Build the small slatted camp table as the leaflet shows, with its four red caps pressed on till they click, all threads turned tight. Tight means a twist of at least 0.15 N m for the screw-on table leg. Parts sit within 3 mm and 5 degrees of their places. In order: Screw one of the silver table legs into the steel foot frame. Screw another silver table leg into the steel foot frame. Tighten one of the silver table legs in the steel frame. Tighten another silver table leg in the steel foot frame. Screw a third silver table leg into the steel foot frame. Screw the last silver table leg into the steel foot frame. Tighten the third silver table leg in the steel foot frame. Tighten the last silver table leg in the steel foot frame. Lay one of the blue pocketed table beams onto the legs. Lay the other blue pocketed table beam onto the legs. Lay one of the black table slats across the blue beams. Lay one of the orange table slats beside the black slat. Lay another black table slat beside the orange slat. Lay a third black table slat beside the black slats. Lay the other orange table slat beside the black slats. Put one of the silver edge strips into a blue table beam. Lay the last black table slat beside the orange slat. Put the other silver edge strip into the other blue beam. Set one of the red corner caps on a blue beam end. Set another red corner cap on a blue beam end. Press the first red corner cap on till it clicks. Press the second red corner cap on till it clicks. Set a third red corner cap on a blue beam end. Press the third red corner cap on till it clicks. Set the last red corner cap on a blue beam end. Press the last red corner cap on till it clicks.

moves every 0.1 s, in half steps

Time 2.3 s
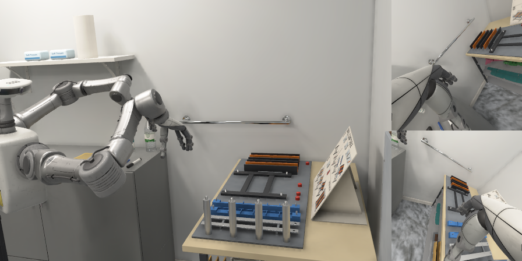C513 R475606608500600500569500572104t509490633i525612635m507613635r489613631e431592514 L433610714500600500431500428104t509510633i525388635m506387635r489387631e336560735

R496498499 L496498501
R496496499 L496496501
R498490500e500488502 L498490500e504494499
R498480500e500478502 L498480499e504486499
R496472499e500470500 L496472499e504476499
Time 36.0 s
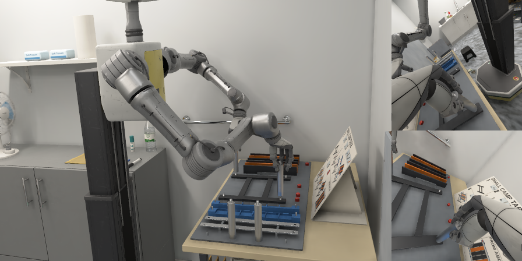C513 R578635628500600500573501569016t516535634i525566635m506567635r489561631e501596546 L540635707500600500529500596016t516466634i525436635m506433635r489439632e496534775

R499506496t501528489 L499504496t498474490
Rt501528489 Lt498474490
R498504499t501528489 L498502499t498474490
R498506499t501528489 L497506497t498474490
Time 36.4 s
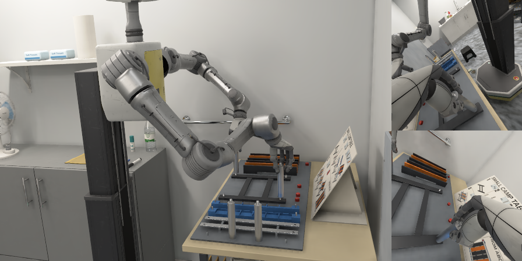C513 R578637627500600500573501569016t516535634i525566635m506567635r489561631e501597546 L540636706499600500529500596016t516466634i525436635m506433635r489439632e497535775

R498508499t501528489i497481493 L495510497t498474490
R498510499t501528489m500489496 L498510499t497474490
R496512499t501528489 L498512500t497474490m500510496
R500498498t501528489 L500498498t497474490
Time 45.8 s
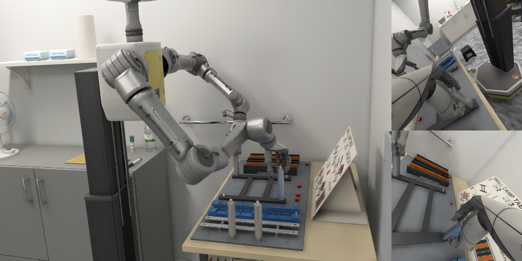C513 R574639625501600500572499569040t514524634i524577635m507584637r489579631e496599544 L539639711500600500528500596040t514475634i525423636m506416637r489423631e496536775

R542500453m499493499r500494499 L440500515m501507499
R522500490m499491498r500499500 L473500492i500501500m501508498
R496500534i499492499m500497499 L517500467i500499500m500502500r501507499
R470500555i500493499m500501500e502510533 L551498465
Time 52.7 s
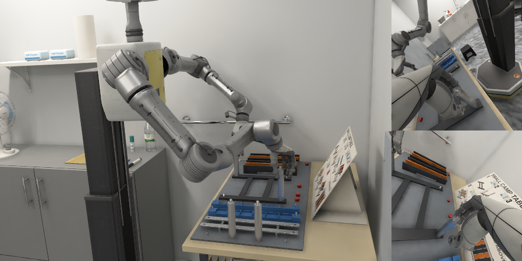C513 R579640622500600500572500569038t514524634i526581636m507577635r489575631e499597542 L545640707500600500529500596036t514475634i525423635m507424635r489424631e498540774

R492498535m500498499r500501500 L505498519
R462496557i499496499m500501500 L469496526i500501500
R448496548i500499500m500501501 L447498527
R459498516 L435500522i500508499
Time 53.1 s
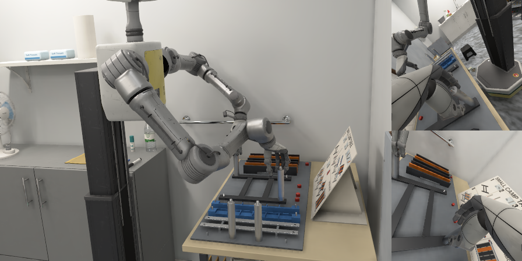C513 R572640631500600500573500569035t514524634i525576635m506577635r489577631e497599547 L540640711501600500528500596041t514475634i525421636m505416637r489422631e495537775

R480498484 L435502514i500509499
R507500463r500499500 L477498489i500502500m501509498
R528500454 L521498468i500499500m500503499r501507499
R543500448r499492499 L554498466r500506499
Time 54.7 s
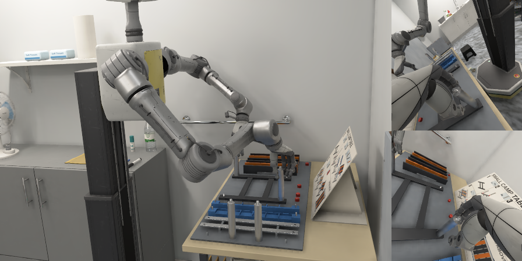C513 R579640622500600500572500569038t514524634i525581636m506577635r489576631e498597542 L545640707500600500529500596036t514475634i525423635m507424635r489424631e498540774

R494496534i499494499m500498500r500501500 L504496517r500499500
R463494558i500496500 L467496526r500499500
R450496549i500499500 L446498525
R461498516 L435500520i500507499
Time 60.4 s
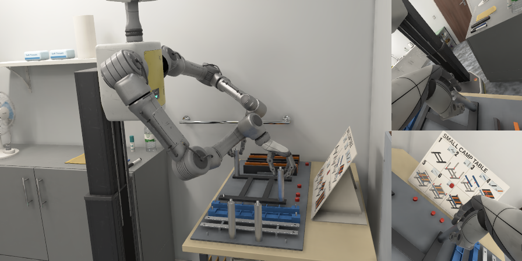C513 R578641627500600500598500480024t515531633i525565633m502578636r488571631e491607570 L541641706500600500595500531031t515472633i526427634m506422636r489427631e513550764

Rt498490501i500524501m504504499r500509500 Lt499506501i499494501m501497500
Rt500498500i500506500m502500499 Lt500501500m501501499
R496496501i499496501m502498500r500504500 Li500501500r500499500
Ri500493501m501497500 Lm500502500
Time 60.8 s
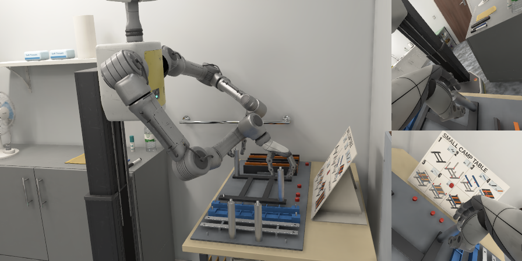C513 R578641627500600500598500480042t514523634i525581635m506581635r489579631e491607570 L542641706500600500595500531041t514478634i525421635m507420635r489421631e512550764

hold
hold
hold
R498472499 L498470499t500503500i500497500m500497500r500497500
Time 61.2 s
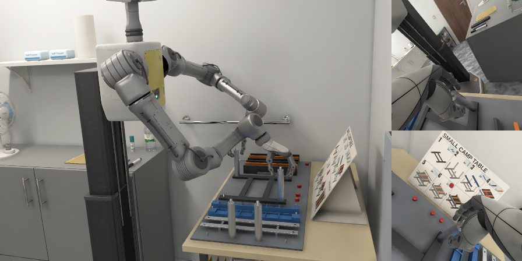C513 R578641626500600500598500480040t514523634i525579636m507579635r489579631e491607570 L541641706500600500595500531040t514477634i525422635m507421636r489421631e512550764

R498448492500498500500 L498444492
R500448457500488500500e517488451 L498432459500490500500
R500466416500476500500e509488401 L499436418500482500500
R498486381500466500500e489490371 L499442385500474500500
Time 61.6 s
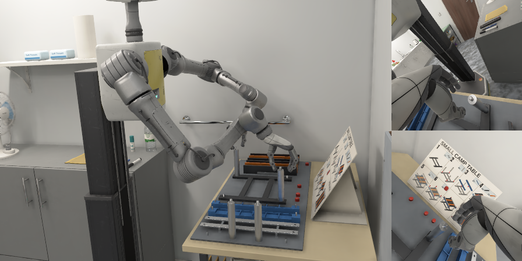C513 R579631616501600500600499491040t514523634i525579636m507579635r489579631e493605560 L542627696501600500592499539046t514480634i525419635m507418636r489418631e514546764

R492500366500460500500e471488363 L499450370500470500500
R479506365500458500500e458482360 L499454369499470502500
R468504368500458500500 L497456369498470500500
R460504370500460502500 L497456369498468500500
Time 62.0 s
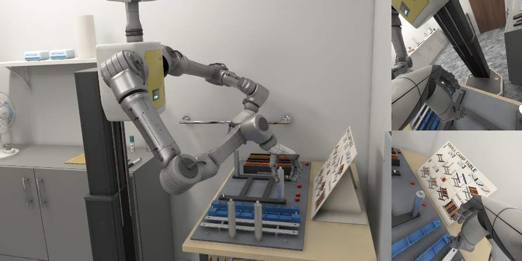C513 R574633588501600500598499521040t514523634i525579636m507579635r489579631e484602531 L542618668500600501581499558046t514480634i525419635m507418636r489418631e523550756

R454506371500460502500 L497456369498468500500
R452506372502460500500 L498458367498468500500
R452508372502460500500 L496464365498468499500e555526423
R450508372500460502500 L489476363498468499500e549536416
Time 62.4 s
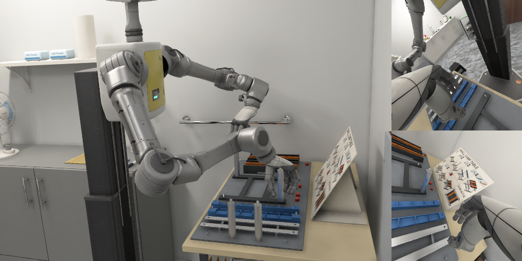C513 R566634565501600500589499546040t514523634i525579636m507579635r489579631e470590505 L542611644500600501568499574046t514480634i525419635m507418636r489418631e534556742

R450506372500460502500 L483492364498468499500e542546410
R445506375500458502500 L475510364498468499500e532560402
R439506377500458502500 L470524367498466499500e518570397
R432506381500460502500 L466538370498468499500
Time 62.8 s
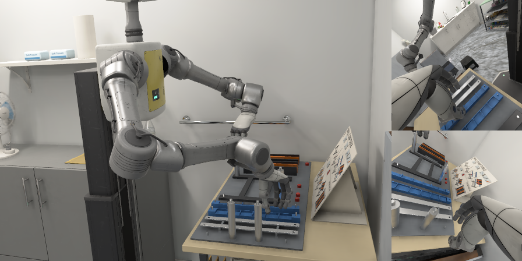C513 R553636536501600500569500573040t514523634i525579636m507579635r489579631e459570486 L537613613499600501546499589046t514480634i525419635m507418636r489418631e542567722

R428506390500462502500 L463544373498468499500
R430506408500466502500 L463546375498468499500
R437504429500470502500 L464546377498468499500
R451502450500478502500 L464548377497470497500
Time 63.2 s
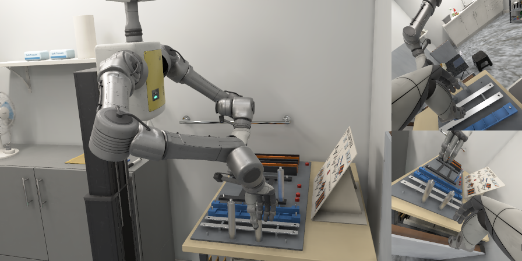C513 R541637520501600500552500585040t514523634i525579636m507579635r489579631e451555478 L531621590499600501528499596046t514480634i525419635m507418636r489418631e539582699

R467500467500486502500 L462546379497470497500
R482502484500492502500 L468540395497474497500
R493500496 L472534412498478499500
L480526437498484499500
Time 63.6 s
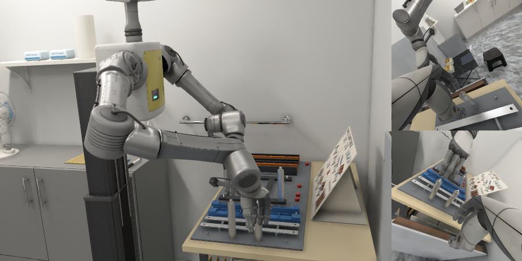C513 R537638515500600501546499589040t514523634i525579636m507579635r489579631e448553477 L524630565499600501508499600046t514480634i525419635m507418636r489418631e531593678

L486518458497488497500
L491510482
L497504497500498498500
hold
L499498502
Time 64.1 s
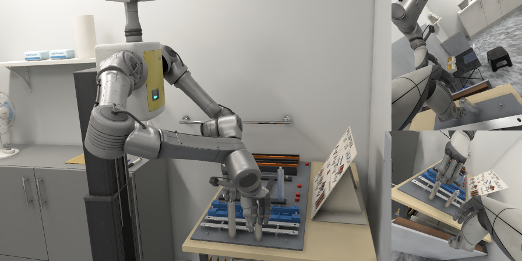C513 R537638515500600501546499589040t514523634i525579636m507579635r489579631e449553477 L523632561500600500504500600046t514480634i525419635m507418636r489418631e528595672

hold
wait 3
R497496505 L499498504
R498496507
hold
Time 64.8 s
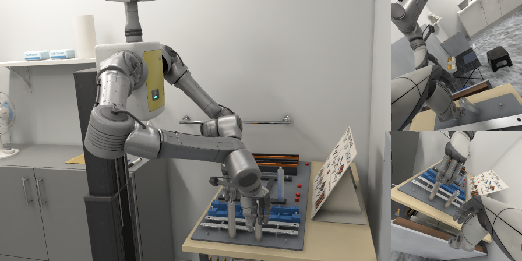C513 R537637515500600501546499589040t514523634i525579636m507579635r489579631e448553477 L523632561500600500504500600046t514480634i525419635m507418636r489418631e528595673

hold
hold
L499518502t500497500i500502500m500503500r500502500
L499536502t501495500i500505500m500505500r500505500
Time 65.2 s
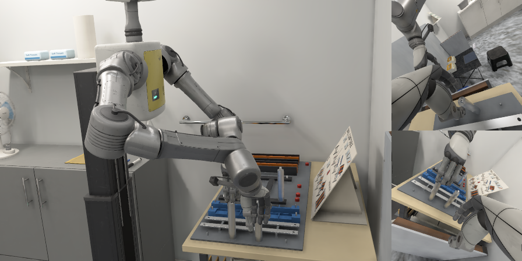C513 R537637515500600501546499589040t514523634i525579636m507579635r489579631e448553477 L523633561500600500504500600045t514480634i525419635m507419636r489418631e527596673

L501544504m500506500
L501540504t501496500i500504500m500506500r500505500
L501534504t501497500i500504500m500506500r500505500
L499524502t500497500i500504500m500506499r500505500
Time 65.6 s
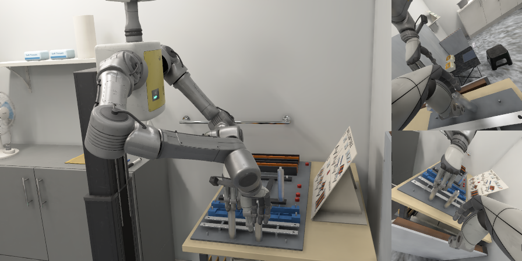C513 R537637515500600501546499589040t514523634i525579636m507579635r489579631e448553477 L523642561500600500504500600031t515474634i525425635m506428636r489426631e524598674

L499512502t500497500i500504500m500506499r500505500
L499502502498498500500t500497500i500504500m500505500r500505500
L499498502t501497500i500504500m500504500r500505500
Lt501496500i500504500m500504500r500505500
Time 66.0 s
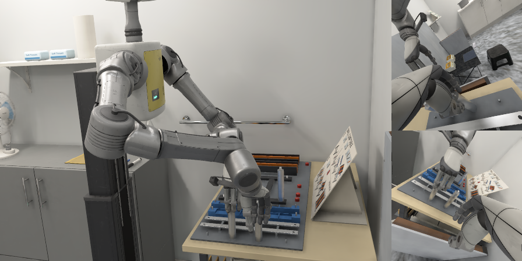C513 R537637515500600501546499589040t514523634i525579636m507579635r489579631e448553477 L523643561500600500504500600023t515471634i525430635m506433635r489432631e523599674

Li500505500m500501500r500505500
Lt500501500i500505500r500505500
Rt500497501i500502500m500502500r500503500 Li500505500r500505500
Ri500503500m500503500 Li500505500r500505500
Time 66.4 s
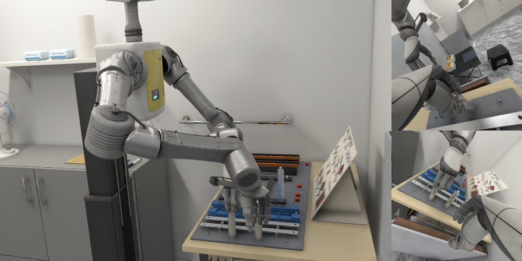C513 R537637515500600501546499589042t514521634i525580636m507580635r489581631e448553477 L523643561500600500504500600021t515472634i525436636m506433635r489438631e523599674

L499494502t500498500i499500500r500503500
Rt500499500m500501500 L499490502t501486497i499504498m500503499r500501500
L499482502t502479495i498508497m500505498
L499472502t501484496
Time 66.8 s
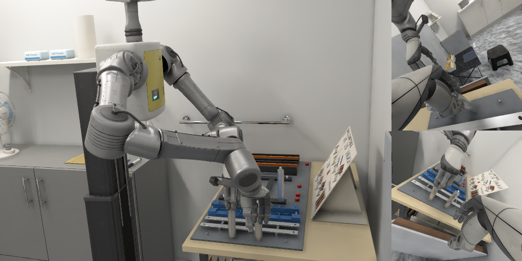C513 R537637515500600501546499589046t514520634i525582636m507582635r489582631e448553477 L523641561500600500504500600018t516468634i525435636m507433635r489440631e524599674

L501460506500498500500t501483495i499511496m500507497
L513454528500486500500t501481494i498513495
R499494504 L530454556500472500500t502477492i498514494m499509496
R501476520498494500500 L548470589500456500500t502475491i497515494
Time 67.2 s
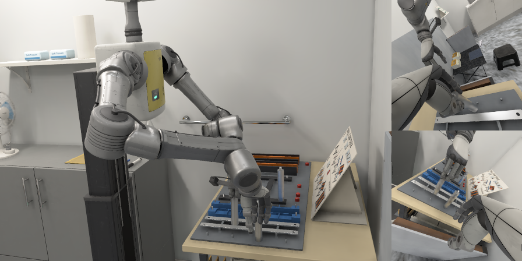C513 R537637515500600501546499589046t513520634i525582636m507582635r489582631e448553477 L527633566500600500494500600017t516468634i525436635m507434635r489440631e525598679

R506454540498486500500 L562486610500444500500t502472489i498517493m499510496
R512440567500476500500 L567496622502438500500t502472489m500510496
R518442590500468500500 L569498621502436500500t502473490
R523464610500466500500 L571498621502436500500t502474490m500511495
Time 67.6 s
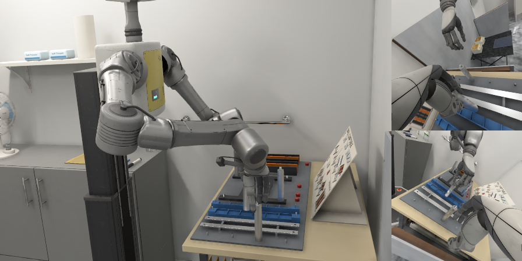C513 R539627528500600500531500595046t513520634i525582636m507582635r489582631e455552478 L540631590499600499453501588015t516466633i526437635m506433636r489440631e517604697

R525490619500466500500 L571500621502436500500t502474490
R521514610502470500500 L569500621502436500500t502474490
R515526589500474500500 L569498621502436500500t502474490
R511528561500482500500 L569496621501436498500t501474490
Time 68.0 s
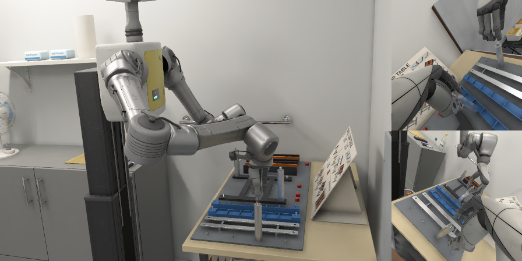C513 R544629551500600500508500600046t513520634i525582636m507582635r489582631e469561484 L557631617499600499416500554015t516466633i526437635m506433635r489440631e507607709

R506522540500488500500 L569498621503436497500t501474490
R501514520 L568498619504436499500t501474490e478502526
L569498621502436500500t501474490e487500522
L569498621502436500500t501474490e492500516
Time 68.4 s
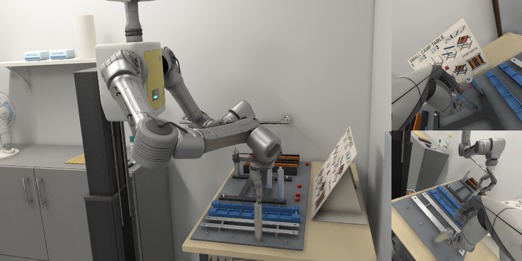C513 R545632555500600500504500600046t513520634i525582636m507582635r489582631e473565488 L571631642500600499401500512015t516466633i526437635m506433635r489440631e501608716

L569498621502436500500t501474490e498500509
L569498621502434500500t501474490e505496503
R499498502 L571498621502434500500t501474490e512494499
L571496621504436499500t501474490e519492495
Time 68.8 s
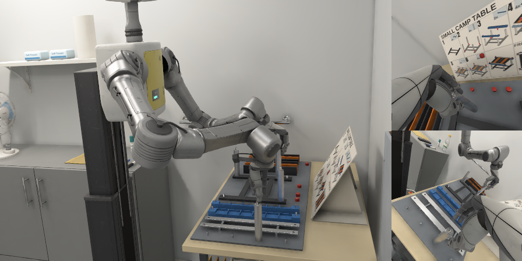C513 R545632555500600500504500600046t513520634i525582636m507582635r489582631e473565487 L584630664499600499404499471015t516466633i526437635m506433635r489440631e501608718

L568498617504438499500t501474490e527490491
L558502603502444500500t501474490i496516493e527488491
L547508583502456500500t501474490
L529518553502472500500t501474490
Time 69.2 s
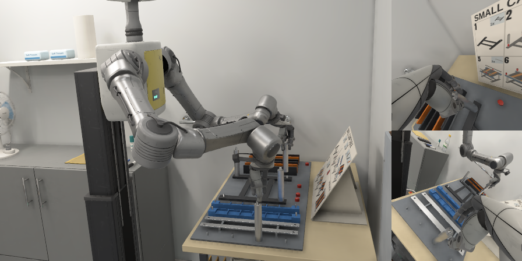C513 R545632555500600500504500600046t513520634i525582636m507582635r489582631e473565487 L596631685499600499422499437015t516467633i526437635m506433635r489440631e506606717

L513528528501486498500t501474490
L502520510501494498500t501474490
L499508504t501474490
Lt500474490
